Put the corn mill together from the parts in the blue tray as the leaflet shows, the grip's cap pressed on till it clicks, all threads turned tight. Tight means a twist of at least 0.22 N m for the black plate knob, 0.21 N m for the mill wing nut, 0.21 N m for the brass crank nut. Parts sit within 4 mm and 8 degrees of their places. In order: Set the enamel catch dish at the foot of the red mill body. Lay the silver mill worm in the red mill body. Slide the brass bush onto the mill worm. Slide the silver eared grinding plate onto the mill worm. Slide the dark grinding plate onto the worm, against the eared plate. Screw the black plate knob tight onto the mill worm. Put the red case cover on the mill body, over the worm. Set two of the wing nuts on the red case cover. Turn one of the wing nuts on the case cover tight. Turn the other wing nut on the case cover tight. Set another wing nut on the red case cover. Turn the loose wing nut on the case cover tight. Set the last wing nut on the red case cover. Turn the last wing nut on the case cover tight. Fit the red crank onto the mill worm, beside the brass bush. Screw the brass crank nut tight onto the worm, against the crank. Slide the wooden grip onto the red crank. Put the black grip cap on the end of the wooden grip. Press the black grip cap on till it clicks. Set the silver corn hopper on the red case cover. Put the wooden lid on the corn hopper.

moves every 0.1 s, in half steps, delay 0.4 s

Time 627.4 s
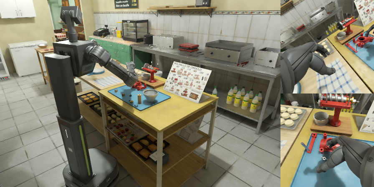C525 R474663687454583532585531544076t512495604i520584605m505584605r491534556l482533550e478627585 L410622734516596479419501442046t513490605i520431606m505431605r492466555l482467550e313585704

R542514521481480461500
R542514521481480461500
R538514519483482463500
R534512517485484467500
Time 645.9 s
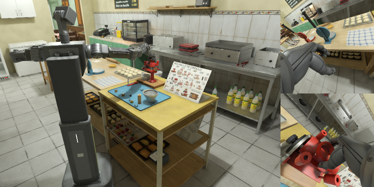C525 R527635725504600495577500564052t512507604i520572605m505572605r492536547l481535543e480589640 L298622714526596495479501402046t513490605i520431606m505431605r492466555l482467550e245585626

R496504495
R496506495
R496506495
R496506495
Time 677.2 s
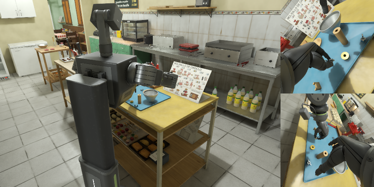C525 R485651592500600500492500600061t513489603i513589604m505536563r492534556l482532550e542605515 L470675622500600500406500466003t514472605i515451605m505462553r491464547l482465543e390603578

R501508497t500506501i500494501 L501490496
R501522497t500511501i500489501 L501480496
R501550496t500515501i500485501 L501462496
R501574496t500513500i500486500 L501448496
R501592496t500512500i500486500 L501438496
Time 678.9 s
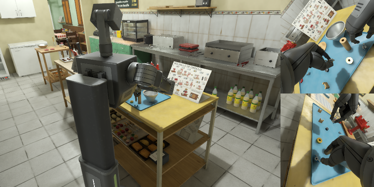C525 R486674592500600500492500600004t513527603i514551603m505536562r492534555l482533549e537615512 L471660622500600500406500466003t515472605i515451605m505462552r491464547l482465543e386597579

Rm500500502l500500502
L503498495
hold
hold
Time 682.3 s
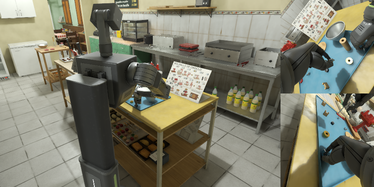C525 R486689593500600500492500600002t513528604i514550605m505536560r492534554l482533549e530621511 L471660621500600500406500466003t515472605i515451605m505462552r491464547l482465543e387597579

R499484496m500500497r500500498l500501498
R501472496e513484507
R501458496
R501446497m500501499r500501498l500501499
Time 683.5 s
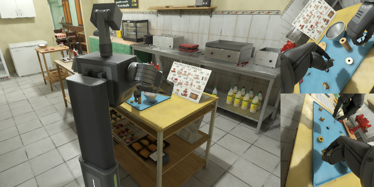C525 R486676592500600500492500600002t513529604i514550605m506537553r492534548l482535544e536616512 L471660621500600500406500466003t515472605i515451605m505462552r491464547l482465543e387597579

R506490494 L501490496
R514478491 L501480496
R528454489 L501462496
R541432485e550464491 L501448496
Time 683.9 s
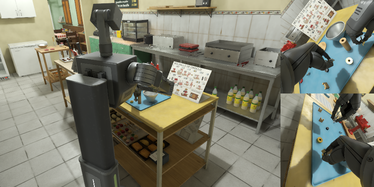C525 R486675593500600500492500600002t513529604i514550606m506537553r492535547l482536543e536616512 L471660621500600500406500466003t515472605i515451605m505462552r491464547l482465543e387597579

R557410480t503513496r499501500e565452486 L501436496
R566396477499500503500e571444480 L501434497
R572386475e572440475 L501444497
R576382474e569436472 L499460498
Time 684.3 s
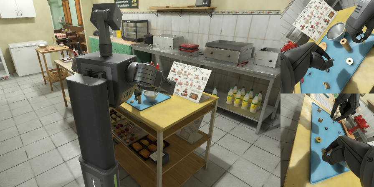C525 R488672592500600500492500600002t513529604i514550606m506537553r492535547l482536543e539614511 L471658621500600500406500466003t515472605i515451605m505462552r491464547l482465543e386596579

R576380474 L501478496
R576380474
R574380475 L501496496
R574382475
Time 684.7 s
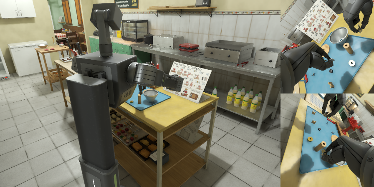C525 R500654588499600500492500600002t514529604i514550606m506537553r491536547l482536543e553604507 L471647621500600500406500466003t515472605i515451605m505462552r491464547l482465543e384592579

R568390477
R561402479499500503500
R545426484
R532450488e515470487
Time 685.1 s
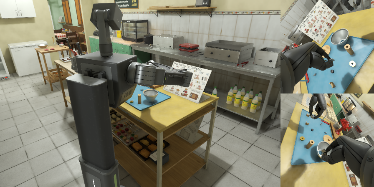C525 R511637585499600500492500600002t514529604i514550606m506537553r491536547l482536543e560596502 L471645621500600500406500466003t515472605i515451605m505462552r491464547l482465543e384591579

R517472493
hold
hold
R501498496
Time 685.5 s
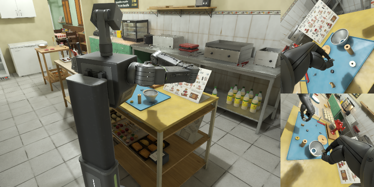C525 R521621582498600500492500600002t514529604i514550606m506537553r491536547l482536543e567588497 L471645621500600500406500466003t515472605i515451605m505462552r491464547l482465543e384591579

hold
hold
B499499501
B498496506
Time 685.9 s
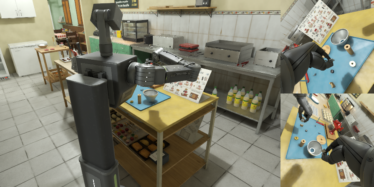C525 R523617582498600499492500600002t514529604i514550606m506537553r491536547l482536543e568585496 L471645621500600500406500466003t515472605i515451605m505462552r491464547l482465543e384591579

B496491514
B493485521
B491480527
B489476534
B487471541
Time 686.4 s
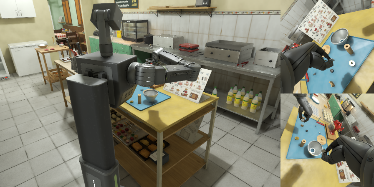C525 R522617582498600499490501599002t514529604i514550606m506537553r491536547l482536543e568585497 L469646620500600499407500464003t515472605i515451605m505462552r491464547l482465543e383591576

B485467547
B484463553
B482459558
B481455563
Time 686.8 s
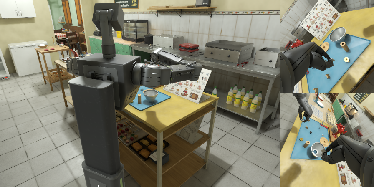C525 R517617579498600499480500598002t514529604i514550606m506537553r491536547l482536543e572585499 L460645612500600500411500455003t515472605i515451605m505462552r491464547l482465543e379591560

B480452568
B479449572
B478447575
B477445578
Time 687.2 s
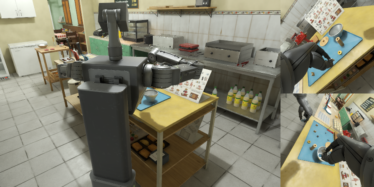C525 R509617574498600499465501594002t514529604i514550606m506537553r491536547l482536543e575585503 L448645599500600500418500442003t515472605i515451605m505462552r491464547l482465543e376591539

B477443580
B476441582
B476441583
L504498499499500502500 B476441583
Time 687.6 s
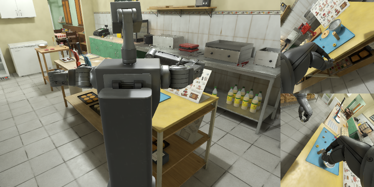C525 R499617566499600499446500584002t514529604i514550606m506537553r491536547l482536543e579585511 L435645576500600500433500426003t515472605i515451605m505462552r491464547l482465543e377591503

L503498499 B476441583
Lt501484495 B476441583
B477442581
B477444579
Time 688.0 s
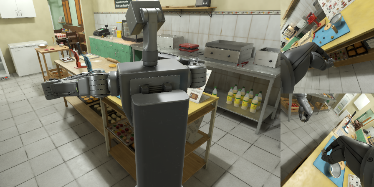C525 R491617554499600498426500568002t514529604i514550606m506537553r491536547l482536543e582585520 L426645548500600500454500411003t515472605i515451605m505462552r491464547l482465543e388591463

B478446576
B479448573
B479451569
B480454565
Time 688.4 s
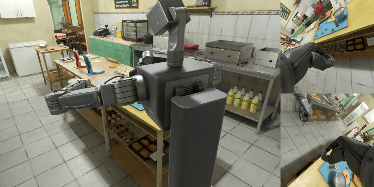C525 R486617540500600498412500547002t514529604i514550606m506537553r491536547l482536543e582585530 L424645518500600500477500403003t514472605i515451605m505462552r491464547l482465543e409591427

B482457560
B484461555
B485465549
B486470543
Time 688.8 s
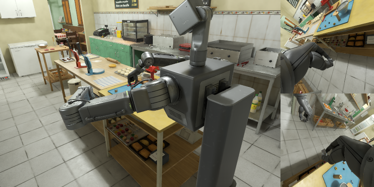C525 R484617528500600498404500527002t514529604i514550606m506537553r491536547l482536543e580585539 L429645493500600500499500400003t514472605i515451605m505462552r491464547l482465543e435591399

B488474537
B490479531
B492484524
B495489516
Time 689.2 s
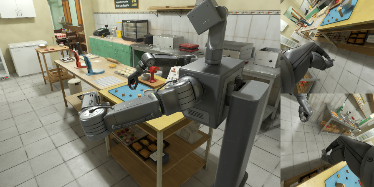C525 R485617519500600498401500511002t514529604i514550606m506537553r491536547l482536543e577585546 L436645475500600500515500401003t514472605i515451605m505462552r491464547l482465543e458591383

B497493509
Lt502484494
B499497501
Rt500513495 B497493502
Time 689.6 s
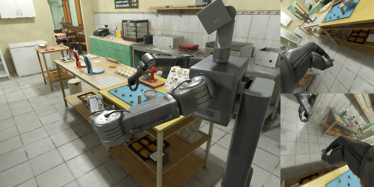C525 R486617514500600498400500502002t514529604i514550606m506537553r491536547l482536543e575585549 L441645466500600500524500403003t514472605i515451605m505462552r491464547l482465543e473591375

B494488504
B492484506
B490480507
B488476509
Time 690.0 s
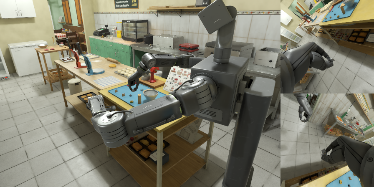C525 R486617513501600498400501501002t514529604i514550606m506537553r491536547l482536543e575585550 L442646465500600500525500403003t514471605i515451605m505462552r491464547l482465543e476591375

B487472510
B485468511
B483464513
B481461514
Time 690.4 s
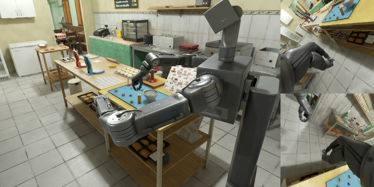C525 R494617515500600498400500499002t513529604i514550606m506537553r491536547l482536543e582585554 L451645466500600500527500404003t514471605i515451605m505462552r491464547l482465543e486591377

B480457515
B478454516
Rt503513496 B477451518
B475448518
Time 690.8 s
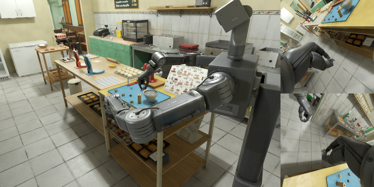C525 R503617519501600498400501495002t513529604i514550606m506537553r491536547l482536543e589585560 L462646469500600500530500405003t514471605i515451605m505462552r491464547l482465543e499591380

B474445519
B473443520
B472441521
B471438522
